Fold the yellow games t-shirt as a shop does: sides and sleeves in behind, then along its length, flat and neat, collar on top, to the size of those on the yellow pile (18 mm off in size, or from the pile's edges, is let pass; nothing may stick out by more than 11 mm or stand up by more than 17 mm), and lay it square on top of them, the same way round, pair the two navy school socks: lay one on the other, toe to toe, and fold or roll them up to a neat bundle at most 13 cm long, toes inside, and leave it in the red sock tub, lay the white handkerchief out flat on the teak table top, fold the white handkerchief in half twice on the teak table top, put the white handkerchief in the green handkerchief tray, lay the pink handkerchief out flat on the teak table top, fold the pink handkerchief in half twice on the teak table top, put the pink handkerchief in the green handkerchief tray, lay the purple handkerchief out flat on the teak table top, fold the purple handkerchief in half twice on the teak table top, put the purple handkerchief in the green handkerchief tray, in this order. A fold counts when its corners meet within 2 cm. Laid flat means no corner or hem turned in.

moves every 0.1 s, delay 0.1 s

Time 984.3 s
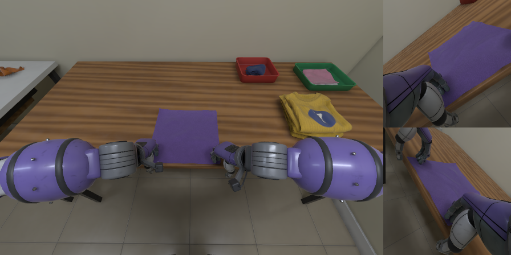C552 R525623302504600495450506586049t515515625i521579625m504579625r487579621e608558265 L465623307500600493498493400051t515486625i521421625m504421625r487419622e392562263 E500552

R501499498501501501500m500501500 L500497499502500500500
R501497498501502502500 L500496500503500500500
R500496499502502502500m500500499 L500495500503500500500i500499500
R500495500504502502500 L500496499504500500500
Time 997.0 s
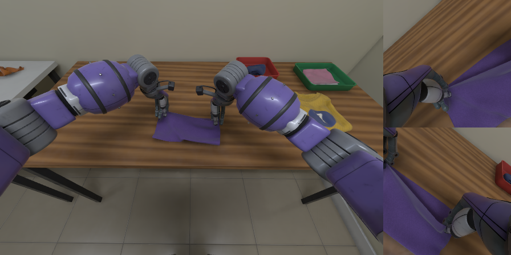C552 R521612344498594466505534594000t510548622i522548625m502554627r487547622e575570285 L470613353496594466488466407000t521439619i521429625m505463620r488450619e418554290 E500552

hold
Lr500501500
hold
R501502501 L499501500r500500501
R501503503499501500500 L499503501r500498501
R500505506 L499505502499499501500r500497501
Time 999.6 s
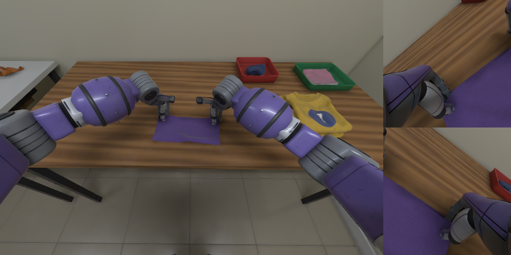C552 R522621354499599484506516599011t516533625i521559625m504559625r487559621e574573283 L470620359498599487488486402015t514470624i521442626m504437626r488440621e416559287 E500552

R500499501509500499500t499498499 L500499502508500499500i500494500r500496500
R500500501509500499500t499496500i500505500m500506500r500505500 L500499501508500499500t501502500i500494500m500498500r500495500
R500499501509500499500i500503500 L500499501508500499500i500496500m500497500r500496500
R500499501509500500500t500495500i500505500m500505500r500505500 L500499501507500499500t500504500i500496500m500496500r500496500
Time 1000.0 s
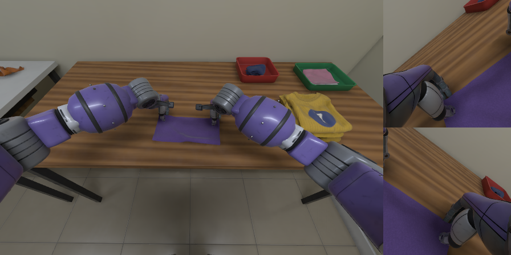C552 R523621355500600498506502600021t515529624i521565625m504565625r488566621e576575280 L470620360499600499488499401022t515472624i521435625m504435626r488434621e413560285 E500552

R500499502507500500500t500496500 L501499502506500499500i500497500m500496500r500497500
Rt500495500i500505500m500504500r500504500 L500500502t500504500i500496500m500496500r500496500
R500500504r500503500 L500501503
R501501505 L500501505
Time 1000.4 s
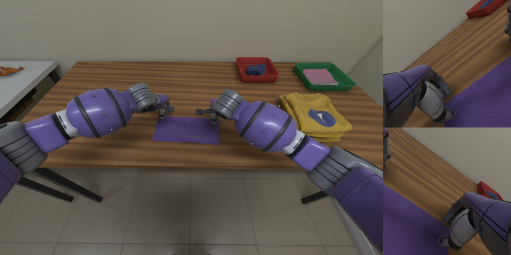C552 R523620356500600506506494600031t515524625i521570625m504570625r488570621e578577278 L470620361500600506488506401031t515476624i521430626m504430626r488429621e411562283 E500552

R501500507 L500502507i500499500
R501501509 L500502508
R500501509 L500502508
R500501508 L500502507
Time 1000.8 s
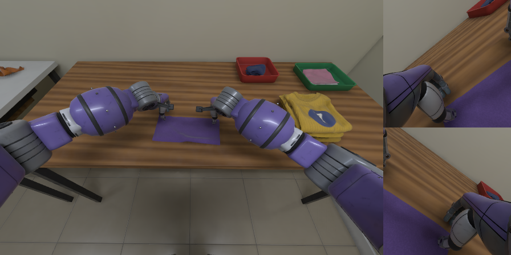C552 R523621359500600505506495600034t515522625i521572625m504571625r488572621e577576279 L470620364500600505488505401033t515477624i521429626m504429626r488428621e413562284 E500552

R501501506 L500502505
hold
hold
L500500500
hold
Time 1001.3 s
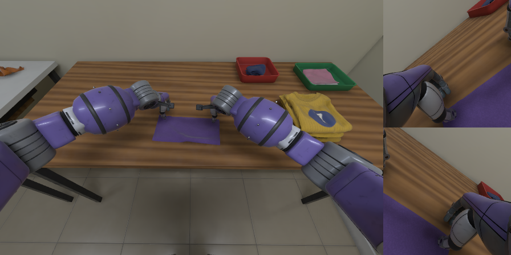C552 R523621361500600505506495600034t515522625i521572625m504571625r488572621e575576280 L470621366500600505488505401033t515477624i521429626m504429626r488428621e415562285 E500552

R500499500t500499500m500501500 L500499500t500501500m500499500r500499500
R500495500500498500500 L500497500
R500492500500497500500i500501500m500502500r500501500 L500494500i500499500
R500491500500497500500m500501500 L500493500
R500491500500497500500t500498500i500502500m500501500r500502500 L500493500t500501500i500499500m500499500r500499500
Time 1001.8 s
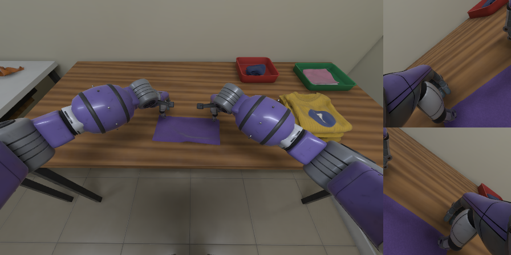C552 R523619361500600505503495600035t515522625i521572625m504572625r488572621e576575280 L470619366500600505488505401035t515478624i521428626m504428626r488427622e414562285 E500552

R500490500500496500500 L500493500i500499500
R500491500500496500500m500502500r500502500 L500493500t500502500i500499500
R500492500500496500500i500501500e505493502 L500493500e497493502
R500492500500494500500t500498500i500501500 L499493500i500499500m500499500r500499500
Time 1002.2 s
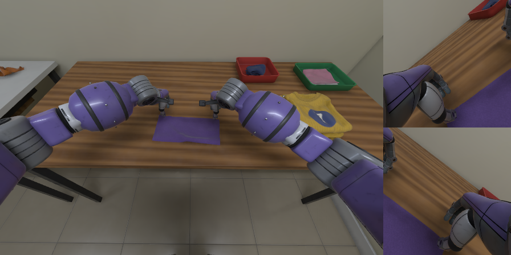C552 R523615361500600506498494600039t515520625i521574625m504574625r488574621e578573281 L470616366500600505488505401037t515479624i521427626m504427626r488427622e414561285 E500552

R501493499499489499500i500501500r500501500 L499494500
R502493497498485499500i500502500m500501500r500502500 L500495500t500501500i500499500m500498500r500499500
R503493494498483499500 L501495500499499500500i500499500r500499500
R504493492498483499500t501498500i500502500m500502500 L501496500499498500500t500501500i500499500r500499500
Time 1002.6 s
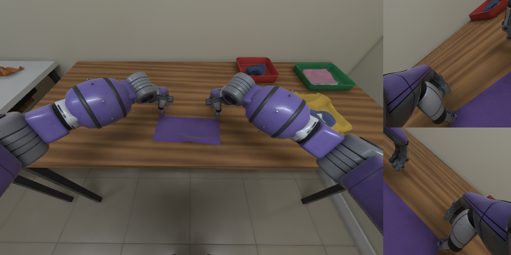C552 R524612360500600504480496598042t514518624i521575625m504575625r488576621e581570281 L470614366500600505488505401039t515480624i521426626m504426626r488426622e413558286 E500552

R505493491497483499500r500501500 L501497499498497500500
R505494490497482499500i500501500m500502500r500502500 L500498498498496500500t501501500i500499500r500499500
R505494488497482499500t500499500i500501500 L500498497498495499500
R505495488498482500500t500498500i500502500m500502500 L500498495497495499500t500502500i500499500m500499500r500499500
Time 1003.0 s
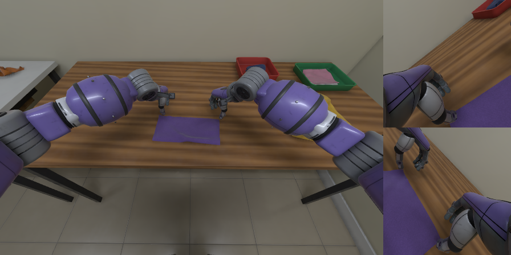C552 R526609356502600501455500590045t515517624i521577625m504577625r488578621e587566280 L470613365500600503493503400041t515481624i521425626m504425626r488425622e414558287 E500552

R505495488498481499500r500501500 L500498493497495500500
R505497489497482499500t500498500i500502500r500502500 L501498492497495500500i500499500r500499500
R504498491497482499500 L501498491497494500500
R504500493498483499500r500501500e504492502 L500498491497495500500t500501500i500499500m500499500r500499500
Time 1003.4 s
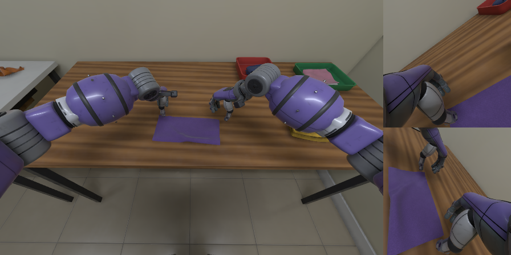C552 R528608351503600498433504574049t515515624i521579625m504579625r488580621e591563279 L470612362501600498501498400043t515483624i521424626m504424626r488424622e414558287 E500552

R502500493498483498500 L500498490497495500500r500499500
R502500494498485498500 L500499489497495500500t500501500i500499500r500499500
R501500494499486498500 L501499488498495500500r500499500
R501501495499486498500 L501499487498495500500t500501500i500499500m500499500r500499500
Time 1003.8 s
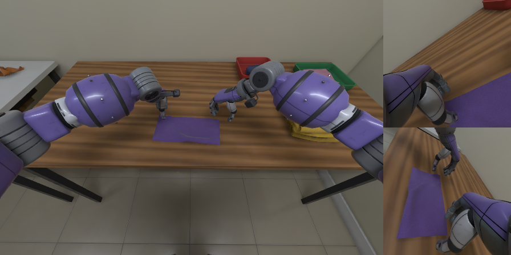C552 R529607348506600497417507556049t515515624i521579625m504579625r487580621e592560280 L470611357502600495509495401045t515483624i521423626m504423626r488423622e414558286 E500552

R501502495499486498500 L501499487497496500500
R501502495499487499500 L500499487497496500500t500501500i500499500r500499500
R501502496499487499500 L501499487498496500500
R501502496499488498500 L501500487498496500500t500501500i500499500m500499500r500499500
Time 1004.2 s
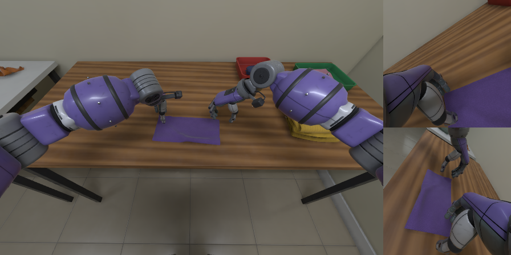C552 R529608346509600497408509538049t515515624i521579625m504579625r487580621e591560281 L471610352502600492515491402047t515484624i521422626m504422626r488422621e413559285 E500552

R500503497499488498500 L501500487498496500500
R500503497499489498500 L500500487497496500500t500501500i500499500r500499500
R500503498499490499500 L500500487497496500500e498498499
R500503498500490499500 L501500488498497500500m500499500
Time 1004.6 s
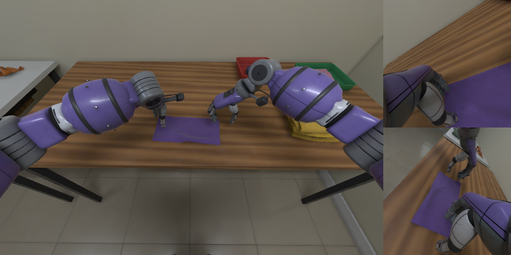C552 R530609345512599498403512521049t515515624i521579625m504579625r487580621e589560283 L471610346503599488521488403048t515485624i521422626m504422626r487421621e412560284 E500552

R500503498500491499500 L501500489499497500500m500499499
R500503498499493499500 L501501490499498500500
R500501499499496499500 L500500496499499500500
hold
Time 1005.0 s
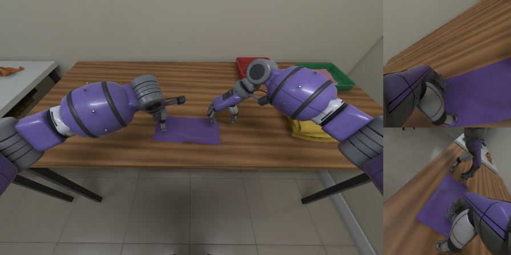C552 R530611344514599499401514510049t515515624i521579625m504579625r487580621e587560284 L471611342503599487525487404049t515485624i521421626m504421625r487421621e411560284 E500552

hold
hold
R499504500 L501503499
R498508499 L502507498
R497512498 L502511498
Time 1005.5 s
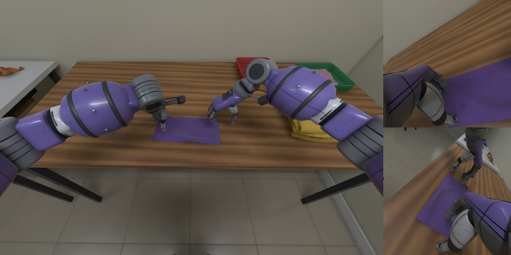C552 R529611344514599499401514509049t515515624i521579625m504579625r487580621e587560284 L471611342504599487525486404049t515485624i521421626m504421625r487421621e411560284 E500552

R497513498 L502513498
R498514498 L502514498
R498514499 L502514498
R498513499 L501513499500499500500
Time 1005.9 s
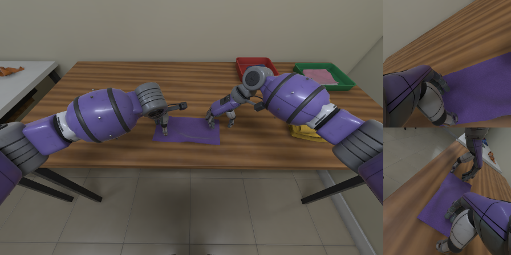C552 R528616343514599499401514509049t515515624i521579625m504579625r487580621e586562284 L472616341503599487524486404049t515485624i521421626m504421625r487421621e412563283 E500552

R499512499 L500513500
R500510500 L500510500
R500507500501501500500 L500507501500501500500
R500504497501504500500 L500504503500504500500
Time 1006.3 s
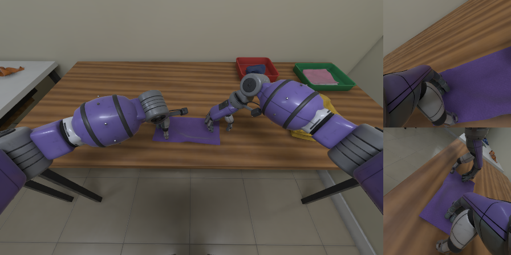C552 R528622343514599499401514509049t515515624i521579625m504579625r487580621e584565283 L473621340504599486525486404049t515485624i521421626m504421625r487421621e413565282 E500552

R501502493500506500500m500501500 L500501505500506500500
R500502491499508500500 L499501506500508500500i500498500
R499502490499509500500m501501500e511500493 L499501508500509500500e497494503
R499502489500510500500 L500501509500509500500i500497500
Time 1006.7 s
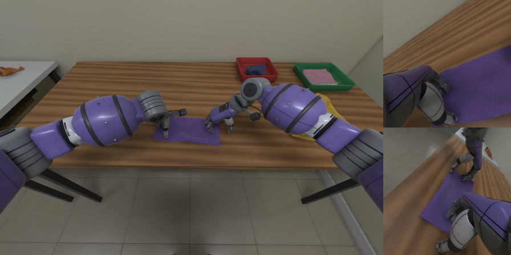C552 R528622341513599498402513517049t515515624i521579625m504579625r487580621e587566281 L472622342502599486517486402049t515485624i521423625m504421625r487421621e412565282 E500552

R498502488500510500500 L500501509500510500500
R498502488499511499500m500501501 L501501509499511500500i500496500
R497502488499511499500i501501501 L501501510500511500500
R496502487500512500500 L501501510500512500500
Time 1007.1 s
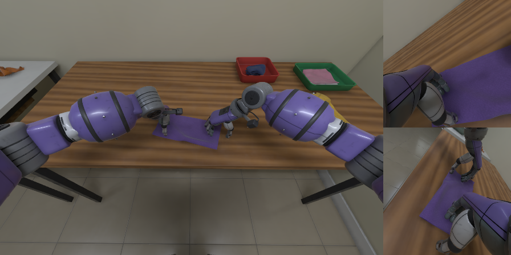C552 R527622336513599496406513532049t515515624i521579625m504579625r487580621e592565277 L472622346500599486503486401049t515485624i521422625m504421625r487421621e412562284 E500552

R496502486500513500500 L502501510500513500500
R495502486499513500500m500501500 L503501510500513500500
R494502485499513500500m500501500 L503501511500513500500
R493502485499513499500i500501500 L504501510499513500500
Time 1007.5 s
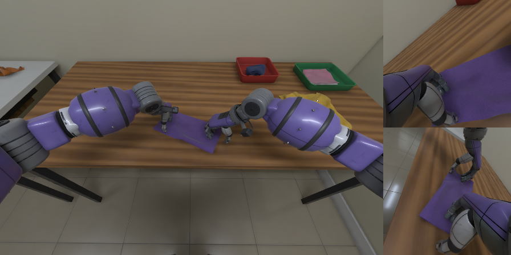C552 R525622331512599494413513548050t515515624i521579626m504579626r487580621e595567273 L473622350498599487485486402049t515485624i521421625m504421625r487421621e413561285 E500552

R492502485499514499500 L505501510499514500500i500497501
R491502485499514500500 L505501510500514500500
R491502486499514500500 L506501509500514500500
R490502486499515500500 L507502508500514500500
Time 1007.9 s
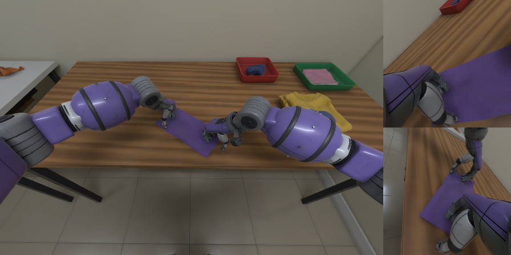C552 R522622325510599492425513565050t515515624i521580626m504580625r488580621e596569270 L475622355495599487465486407049t515485624i521421626m504421625r487421621e415559287 E500552

R489502486500515500500 L507502508500514500500i501498500e508495507
R489502486500514499500i500500499 L507502507500515500500
R489502486499514499500 L508502506499514500500
R487502486499514500500e490509500 L509502505499514500500
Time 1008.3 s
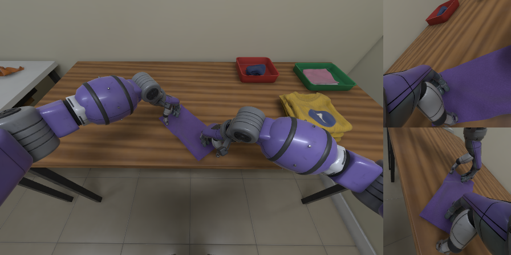C552 R517622319508599490440513579050t515515624i521580626m504580625r487580621e594573268 L478622358492599489446486417049t515485624i521421626m504421625r487421621e418558289 E500552

R487502487499514500500 L510501504500514500500
R487502489499514500500 L510501504500514500500
R487502489499514500500i500500501 L510502503499514500500
R488502489499513500500 L509501502499513500500i500497500
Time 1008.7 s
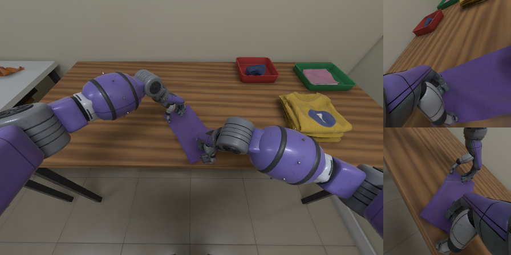C552 R512622314505599488458513590050t515515624i521579625m504579625r487580621e589578268 L482622360491599490430487430049t515485624i521421626m504421625r487421621e423557292 E500552

R487502489499513499500 L510501502500512500500
R488502491499512499500 L510501501500512501500
R488502491499512500500m500499500 L510501501500512501500
R489502492499511500500 L509502500500511500500
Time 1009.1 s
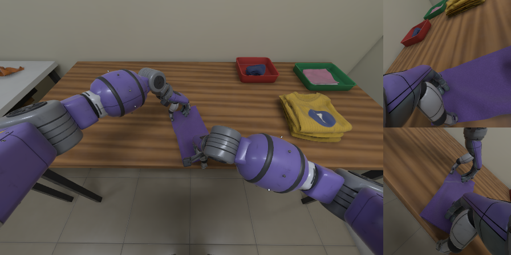C552 R506622310503599488476513596050t515515624i521579626m504580625r487580621e582583268 L486622361489599492418486444050t515485624i521420625m504421625r487421621e429558294 E500552

R488502493499510500500 L509502500499510500500i500499500
R489502494499510499500 L509501499499510500500
R490502495500510499500m500501500 L508501499500510501500
R491502496500509500500i501500499 L507501499500508501500
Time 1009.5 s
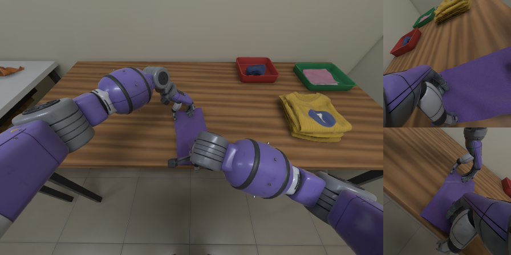C552 R502622307501599487491513599050t515515624i521579626m504579625r487580621e575587268 L489622361488599494410487458050t515485624i521420625m504421625r487421621e434558295 E500552

R492502496499507500500 L506501498500507500500i501499500
R495502497499504500500 L505501499
hold
L500501500
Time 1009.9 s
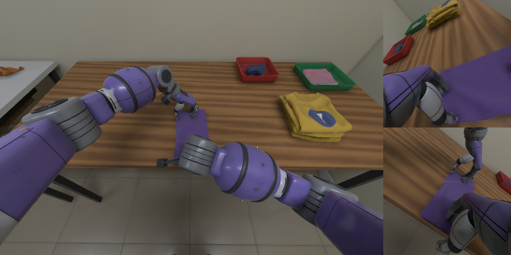C552 R499622306500599487501513599050t515515624i522579625m504579625r487580621e570589268 L492622361487599496407487467050t515485624i521420625m504421625r487421621e438558296 E500552

Ri500500501
Li500499501
R500502497498500500500 L500502499499501501500
R501502496m501500501 L499503498
R501502496i500499500 L499503497i500499500
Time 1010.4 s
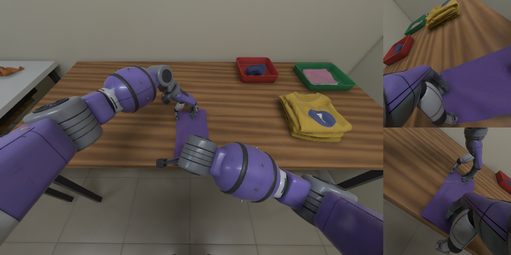C552 R498622305500599487501513599050t515515624i521580626m504580625r487580621e569590268 L492622361487599495407486467050t515485624i521421626m504421625r487421621e438558296 E500552

R501502496i499499500 L499503497
R500499497500499499500 L499499498500499500500
R501496498502498500500 L498495498500498499500
R501492498503498500500m499500500e505496503 L498491498501497498500
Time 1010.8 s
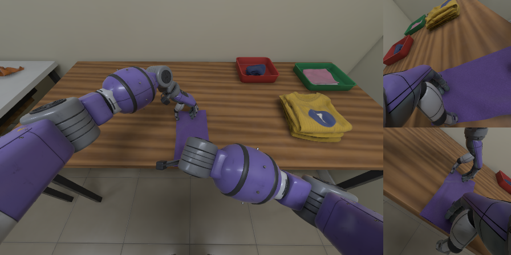C552 R499621304500599487500513599050t515515624i521579626m505580626r487580621e570590268 L492621360487599495407487466050t515485624i521420626m504421625r487421621e436558295 E500552

R502491497504499500500 L498489498501497498500i500501500
R502493498505498500500 L497490497501497497500
R503496497506497500500 L497491495502497496500e481497495
R505498496509496501500 L495492491504495494500
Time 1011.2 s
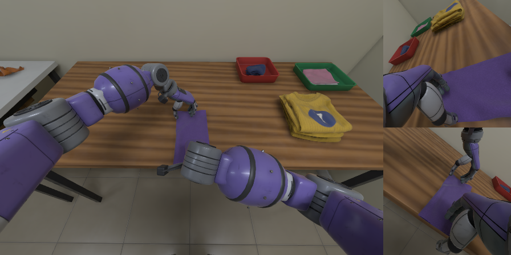C552 R500618303500600494497506600050t515515624i520579626m504580626r487580621e572589268 L491617359492600496408491462050t515485624i521420626m504421625r487421621e431557294 E500552

R508500495511495502500 L493492488505494491500
R511501493512494502500 L489493481506493490500
R513501493513493502500 L487492476507492489500
R515501492514493503500 L486492470507492488500
